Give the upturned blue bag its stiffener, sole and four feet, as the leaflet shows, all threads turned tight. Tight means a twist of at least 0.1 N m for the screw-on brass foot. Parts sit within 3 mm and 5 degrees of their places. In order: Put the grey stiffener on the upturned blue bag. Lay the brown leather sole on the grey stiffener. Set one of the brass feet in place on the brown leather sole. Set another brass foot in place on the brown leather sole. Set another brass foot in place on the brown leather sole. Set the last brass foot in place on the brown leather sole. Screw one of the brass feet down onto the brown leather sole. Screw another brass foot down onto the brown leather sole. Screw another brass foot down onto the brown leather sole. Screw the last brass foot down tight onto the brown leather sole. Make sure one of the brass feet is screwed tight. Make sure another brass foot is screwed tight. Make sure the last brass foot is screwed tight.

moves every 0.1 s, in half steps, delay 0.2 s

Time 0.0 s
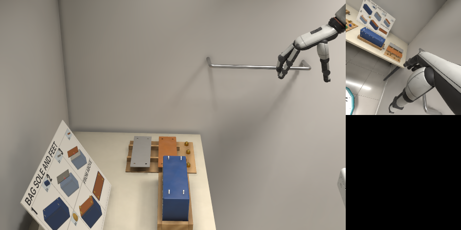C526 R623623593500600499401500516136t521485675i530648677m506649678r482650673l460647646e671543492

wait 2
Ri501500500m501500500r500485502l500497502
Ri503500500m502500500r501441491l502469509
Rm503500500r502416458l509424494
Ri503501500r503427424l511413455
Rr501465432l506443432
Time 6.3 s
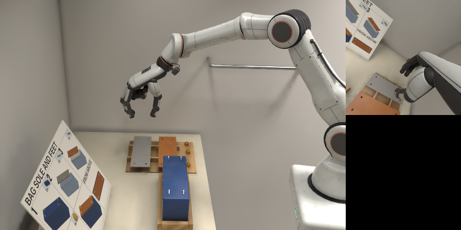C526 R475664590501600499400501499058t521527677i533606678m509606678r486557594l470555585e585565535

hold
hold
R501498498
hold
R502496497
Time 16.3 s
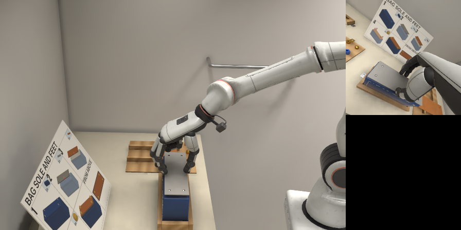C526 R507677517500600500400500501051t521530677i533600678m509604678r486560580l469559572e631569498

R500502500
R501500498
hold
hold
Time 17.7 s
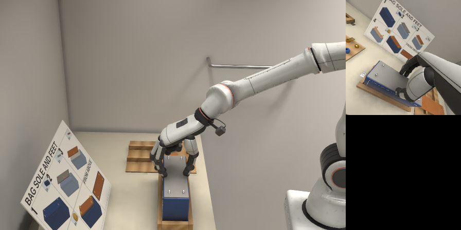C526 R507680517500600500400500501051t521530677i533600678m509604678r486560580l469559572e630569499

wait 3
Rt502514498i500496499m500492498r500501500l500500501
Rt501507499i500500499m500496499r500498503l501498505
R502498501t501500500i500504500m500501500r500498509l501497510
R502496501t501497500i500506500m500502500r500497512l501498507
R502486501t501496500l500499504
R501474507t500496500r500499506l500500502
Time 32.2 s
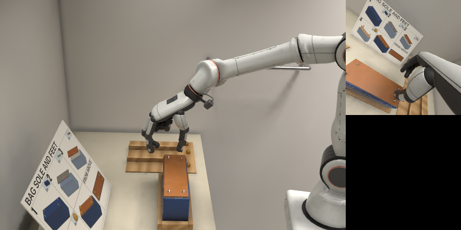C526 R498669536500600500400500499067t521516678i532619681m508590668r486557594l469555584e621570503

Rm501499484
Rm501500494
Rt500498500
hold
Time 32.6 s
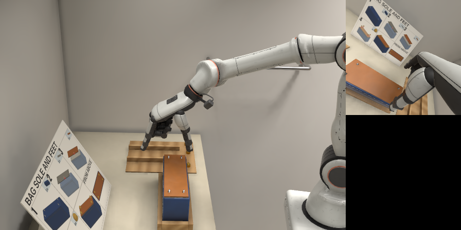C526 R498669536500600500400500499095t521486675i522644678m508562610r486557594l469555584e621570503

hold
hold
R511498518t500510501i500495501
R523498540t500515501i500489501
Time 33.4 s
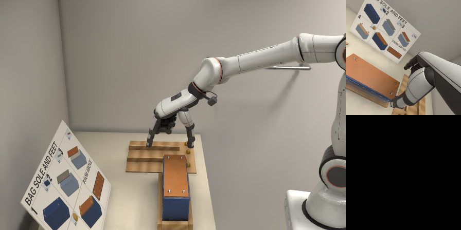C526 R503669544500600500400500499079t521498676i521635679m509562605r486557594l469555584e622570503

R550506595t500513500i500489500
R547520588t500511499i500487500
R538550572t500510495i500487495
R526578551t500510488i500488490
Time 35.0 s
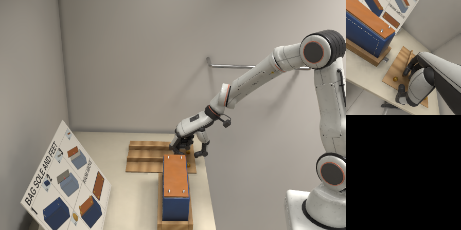C526 R521706578500600500400500499020t523536655i524592656m509562606r486557593l469555584e607576524

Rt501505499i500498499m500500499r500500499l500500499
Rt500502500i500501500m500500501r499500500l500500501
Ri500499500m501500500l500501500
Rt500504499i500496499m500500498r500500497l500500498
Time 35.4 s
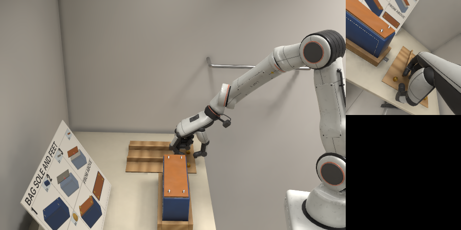C526 R521706578500600500400500499016t524539654i525591656m508562605r486557594l470555584e607576524

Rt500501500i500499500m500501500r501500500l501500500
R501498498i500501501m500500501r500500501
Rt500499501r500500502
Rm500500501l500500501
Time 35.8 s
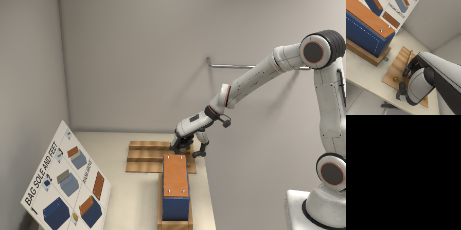C526 R521706578500600500400500499011t524543654i525588655m509562603r486557592l470556583e607576524

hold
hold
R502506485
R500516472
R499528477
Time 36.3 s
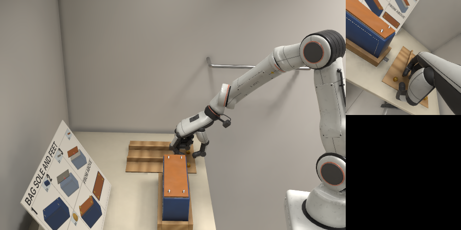C526 R521706578500600500400500499013t524542655i525591657m509562605r486557594l470555585e607576524

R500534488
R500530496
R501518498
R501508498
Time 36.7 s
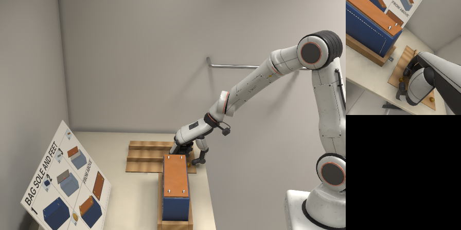C526 R521713574500600500400500499013t524542655i525591657m509562605r486557594l470555585e605577525

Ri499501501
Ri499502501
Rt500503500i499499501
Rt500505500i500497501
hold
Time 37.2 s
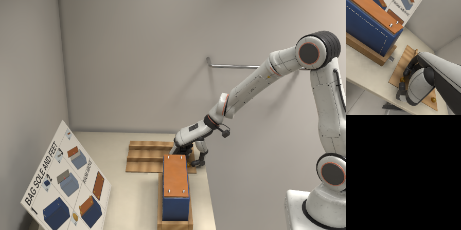C526 R520714574500600500400500499012t524542654i525590655m509562605r486557594l470555585e605577526

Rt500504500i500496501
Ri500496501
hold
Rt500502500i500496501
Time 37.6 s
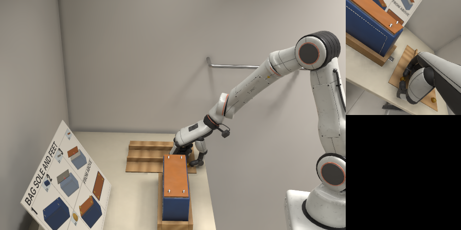C526 R520714574500600500400500499006t524547654i525587656m509562605r486557594l470555585e604577526

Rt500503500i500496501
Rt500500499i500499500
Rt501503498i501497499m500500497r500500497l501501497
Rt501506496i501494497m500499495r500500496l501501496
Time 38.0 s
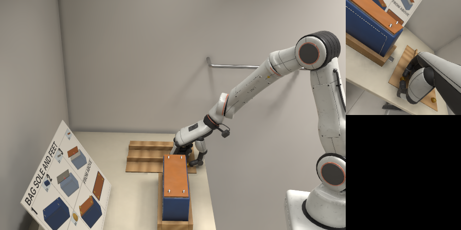C526 R520714574500600500400500499003t524548655i525584656m509562605r486557594l470555585e604577526

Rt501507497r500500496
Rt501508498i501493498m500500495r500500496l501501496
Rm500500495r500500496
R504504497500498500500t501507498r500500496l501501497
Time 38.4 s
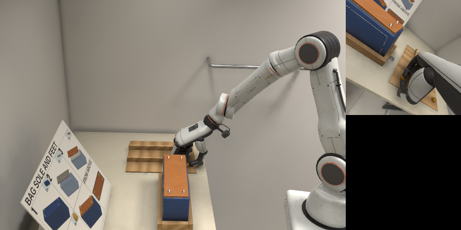C526 R520714574500600500400500499001t525549653i526583655m509561601r486557590l470556581e604578526

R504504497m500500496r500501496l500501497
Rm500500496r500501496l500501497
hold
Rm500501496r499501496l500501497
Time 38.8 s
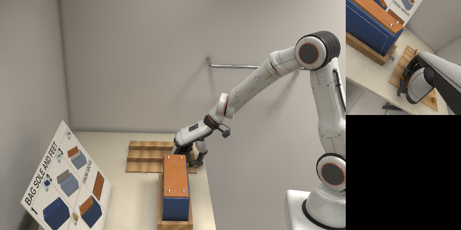C526 R520714574500600500400500499001t525550654i526583655m509561595r486558585l470558577e604578526

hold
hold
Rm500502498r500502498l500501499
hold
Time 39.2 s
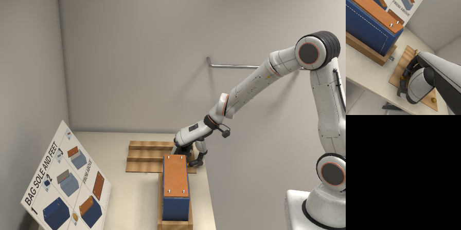C526 R520714574500600500400500499001t525550654i526583655m509562591r486559581l469559574e604578526

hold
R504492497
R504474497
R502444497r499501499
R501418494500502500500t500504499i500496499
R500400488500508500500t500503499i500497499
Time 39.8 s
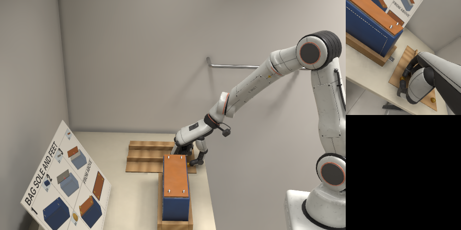C526 R521713574500600500400500499002t525550654i526583656m509564589r486560580l469560573e606577525

R497390485500514500500t501504498i501496498
R497388477498520499500t501506498i501494498
R495396468499524497500t501507497i501493497
R492422449501526498500
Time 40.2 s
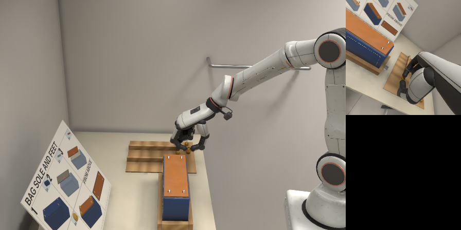C526 R520692572499600501400499504003t524549654i525583656m509564589r485561579l469560572e615572513

R487450429500526500500t501508497i502492496
R486474423500522500500
R486486428500520500500t501509497i502491496
R486496430498520499500
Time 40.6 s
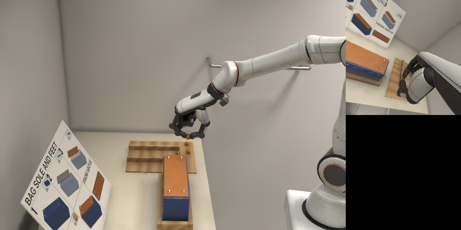C526 R518675561500600500403500523002t525550654i526583656m509564589r485561579l469560572e627569501

R488500431497520501500
R488500431497518501500
R488502431498518499500
R488500431500520500500
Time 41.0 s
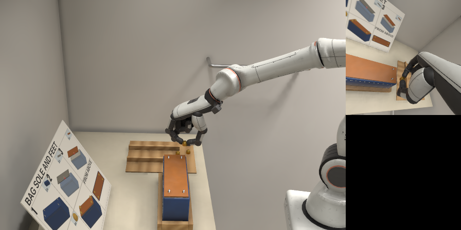C526 R515674546500600500407500538002t525550655i526582656m509564589r485561579l469560572e634569497

R486500423499520502500
R485500416497520501500
R483502408498520499500
R481502400500520500500
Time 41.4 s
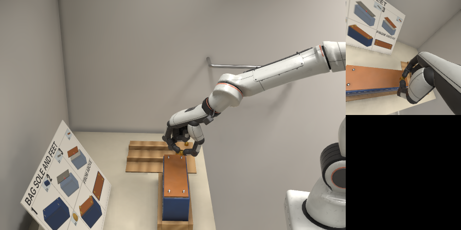C526 R512674533500600501413500549002t525550655i526582656m509564589r485561579l469560572e636569497

R480506397499516502500
R481510407497508501500
R486514426
R491512454
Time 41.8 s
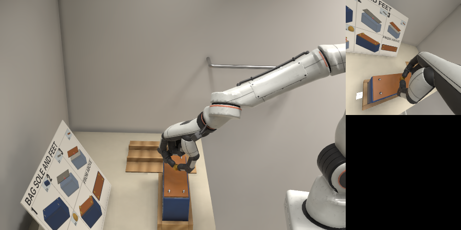C526 R508674512500600501421499561002t525550655i526582656m509564589r485561579l469560572e632569499

R497508477
R499504493
Rt501506497i501494497
Rt501504498i500496498
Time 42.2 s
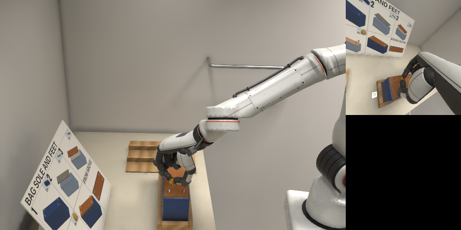C526 R505677498500600501422500563002t525550655i526582656m509564589r485561579l469560572e626569498

R502498501l501499500
Rm500500501r500500501
R502498501500502500500
hold
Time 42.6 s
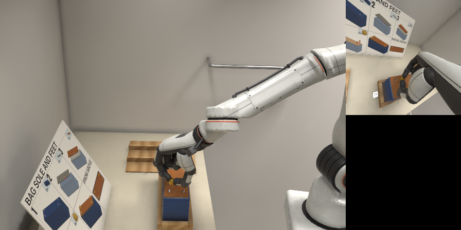C526 R505678497500600500422500563002t525550655i526583656m509564589r485561579l469560572e626569498

hold
R503500515
R506500531
R508498539
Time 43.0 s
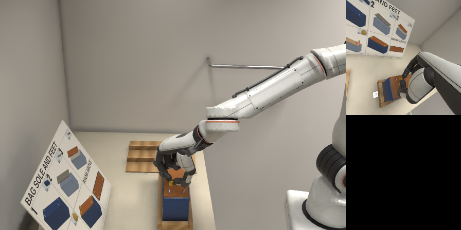C526 R505677497500600500423500563001t525550654i526582656m509564590r485561580l469559573e626569498

R510498540t500505498i501496498
R509502537i501495498r500501499
R508506534t500506498i501494497m500500499
R506514522t501507497i501493496
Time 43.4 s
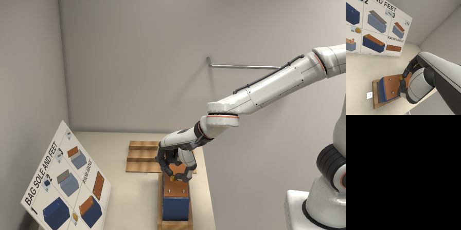C526 R506678505500600500423500563001t525550654i526582656m509564590r485561580l469559573e628569498

R503522511t501508497i501492496
R501520503t501509496
R502514501t501506498i501495498
R502506501t501504499i501497499
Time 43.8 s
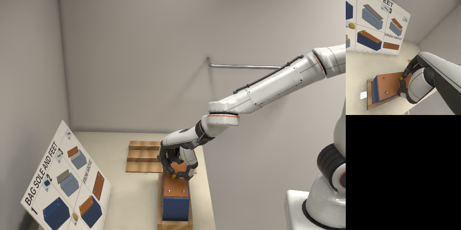C526 R508681509500600500423500563001t525550655i526582656m509564589r486561580l469559572e628569498

hold
Rt500503499m500500501
Ri500496498
Rt500502499i500497498
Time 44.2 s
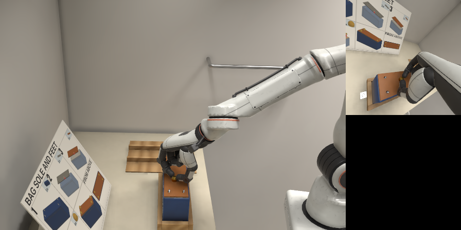C526 R508683510500600500423500563001t525551655i526582656m509564589r486561580l469559572e628569498

Rt500501500i500499500
Rt500499500i500501500m500500499
Ri500502500
Rt500497500i500503500
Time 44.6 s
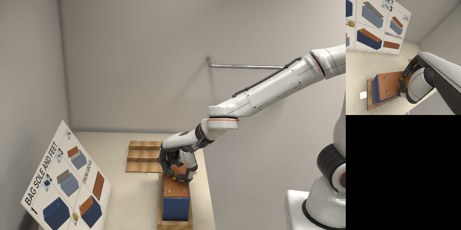C526 R508683510500600500423500564001t525551655i526582656m509564590r486561580l469559572e628569498

Rt500497500i500503500
R500500500t500494500i499506500m500499504r500499502l500499502
Rt500493500i499507500m500498509r500500505l501496504
Rm500497511r500499507l501497507
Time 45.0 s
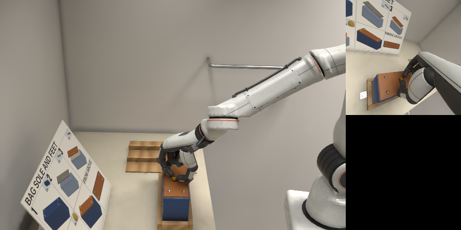C526 R508683510500600500423500564005t525548655i526585656m509564589r486561580l469559572e627569498

R502498501t500497500m500499510r500499504l501499504
Rm500500507r500496506l501500503
Rm500501505r500497505l500500502
Rl500500502
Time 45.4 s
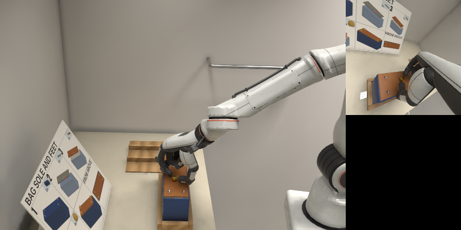C526 R507683509500600500423500563013t525542655i525592656m509561600r486560586l469556578e627569498

Rr500500503l500500502
Rr500500503l501500502
Rl501500502
Rl501500503
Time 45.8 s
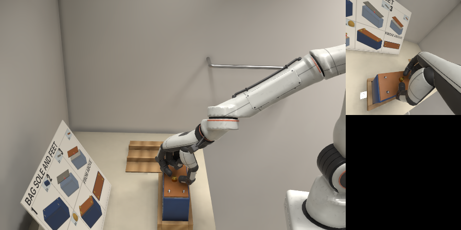C526 R508683509500600500423500564014t525541655i525592656m509562605r486557591l469556581e627569498

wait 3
R502496501
R503482504
R506466506
R513466514
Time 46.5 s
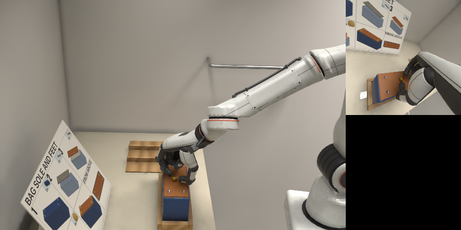C526 R508683509500600500423500564014t525542655i525592656m509562605r486557594l470556584e627569498

R517476519
R513488514
R506494506
hold
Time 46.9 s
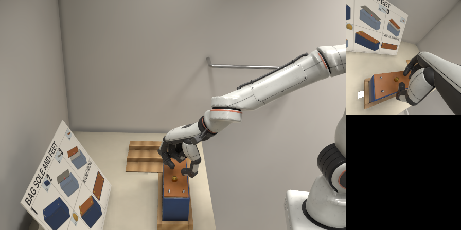C526 R510677512500600500423500563014t525542655i525592656m509562605r486557594l470556584e633569499

hold
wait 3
R501500503
hold
hold
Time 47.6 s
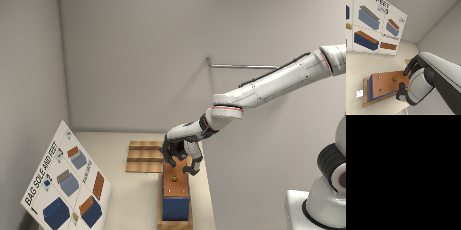C526 R510676512500600500423500563014t525542655i525592656m509562605r486557594l470556584e634569499

hold
R490506490
R482514479
R483528481
R490534490
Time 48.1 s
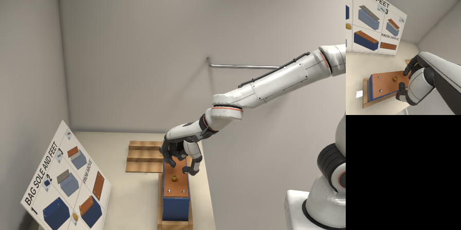C526 R510677512500600500423500563014t525542655i525592656m509562605r486557594l470556584e632569499

R497530496
R500520500
R502508501
hold
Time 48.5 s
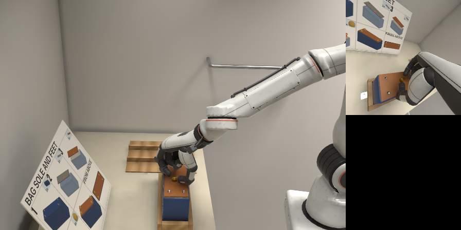C526 R507683509501600500423500563014t525542655i525592656m509562605r486557594l470556584e626569498

hold
Rt500502500i500498501
Rt500505500i500496501
hold
Ri501495500
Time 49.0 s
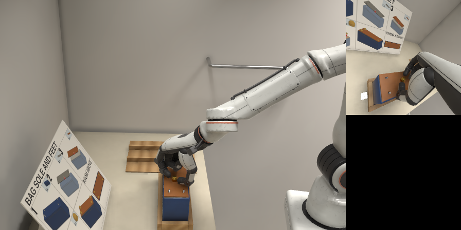C526 R507684509500600500423500563013t525542655i525591656m509562605r486557594l470556584e626569498

Rt500502500i501495500
Rt500502500
Rt500502500i500496501
Rt500498500i500501501
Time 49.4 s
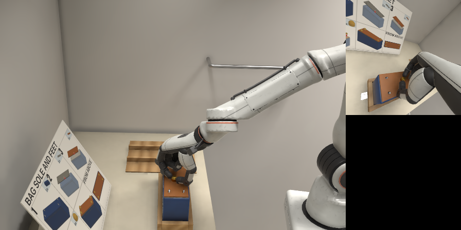C526 R507684509500600500423500564005t525547655i526585656m509562605r486557594l470556584e626569498

Rt500501499i500498499m500500499r500500499l500500499
Rt501505497i501495497m500500495r500500496l500500496
Rt501508496i501492496l501501496
Rm500500495r500500496l501501496
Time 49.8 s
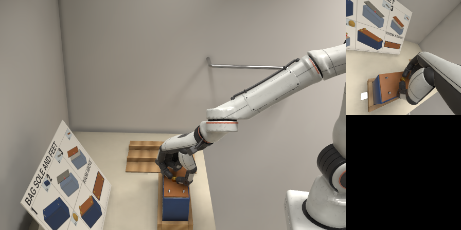C526 R507684509500600500423500564005t525547654i526584656m509562605r486557593l470556584e626569498

Rt501508498i501493498m500500496r500500496l501501496
Rt500508498m500500496r500500496
Rm500500496r500501496l500501497
Rm500500496r500501496l500501497
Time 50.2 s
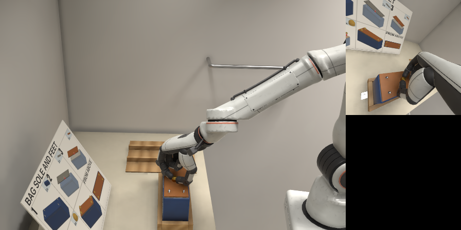C526 R507684509500600500423500563002t525548654i526582655m509562598r486557588l470557578e626569498

Ri501493497m500500496r500501496l500501497
Rm500500496r500501496l500501497
Rm500501496r499501497
hold
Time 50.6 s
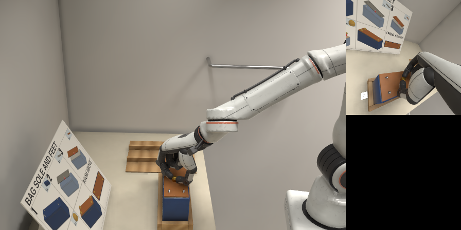C526 R507684509500600500423500563002t524549654i526582656m509562593r486558583l469558575e626569498

Rm500502498r499502499l500501499
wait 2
R502490501r500502499
R502480501
R499466493t501509497i501492497
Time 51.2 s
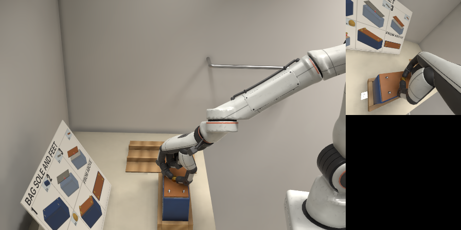C526 R507684509500600500423500563003t524549654i526582656m509564589r486560580l469560573e626569498

R497462485
R496474470
R496492459
R495500456
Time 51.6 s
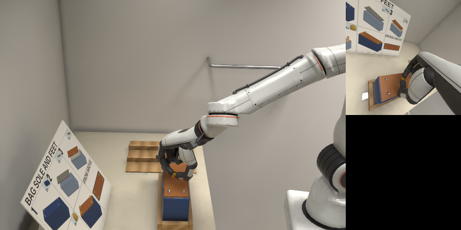C526 R507678507500600500423500564003t524549654i526582656m509564589r486561580l469560572e629569498

R495502463
R498502478
hold
hold
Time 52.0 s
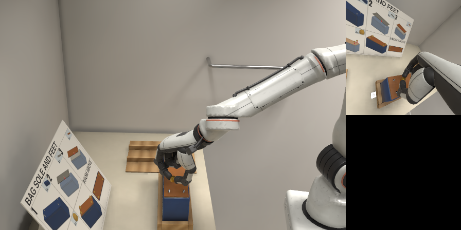C526 R505678499500600501423500564003t524549654i526582656m509564589r486561580l469560572e626569498

hold
hold
R495506493
R490512485
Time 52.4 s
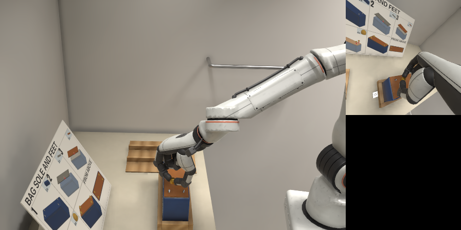C526 R505678498500600500423500564003t524549654i526582656m509564589r486561580l469560572e626569498

R490516485
R494516490
R497514496
R500512500499502502500
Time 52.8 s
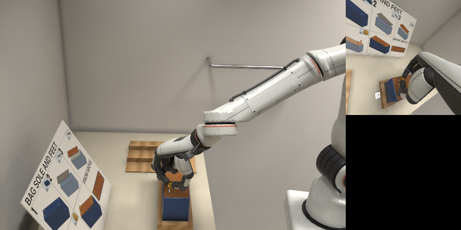C526 R504680496500600500423500563003t524549654i526582656m509564589r486561580l469560572e623569497

R503508499499520502500
R504506497500536500500
R503504499500544500500t501507497i502491495
R504504500500546500500
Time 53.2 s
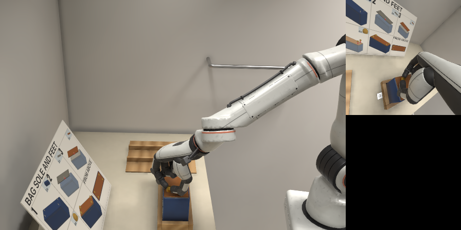C526 R503683495500600500427500568002t524550654i526582657m509564589r486561580l469560572e620570496

R503504502500546500500
R502506501499546497500
R501506498499548497500
R502506497501546498500
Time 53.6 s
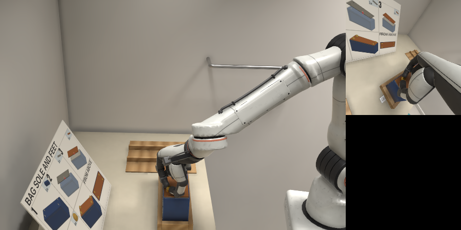C526 R503683494499600500453499588002t524550654i526582656m509564589r486561580l469560572e612571493

R504506497500546500500
R505506498498546499500
R505506498499546497500
R503508499499546497500
